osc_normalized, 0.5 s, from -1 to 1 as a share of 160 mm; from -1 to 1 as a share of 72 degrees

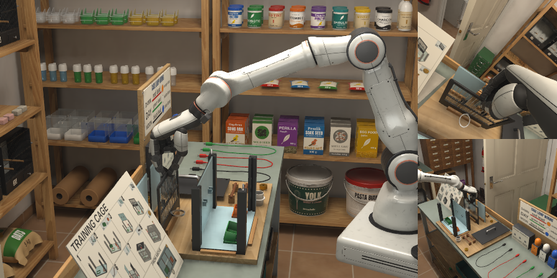R 673 292 201, 6 2 -100, 93 36 6, 0, tips 22 57 176, 34 76 178, 10 76 178, -14 57 87, -30 56 78. Base. Camera -323 1701 889, 49 -81 -32, -86 -52 -1

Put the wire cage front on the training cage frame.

[0.003, 0.000, 0.066, 0.000, 0.000, 0.000, 1.00, 0.000, 0.000, 0.000, 0.000, 0.000, 0.000, 0.000, 0.000, 0.000, -0.002, 0.006, -0.025, -0.007, 0.012, -0.033, 0.000, 0.000, 0.000]
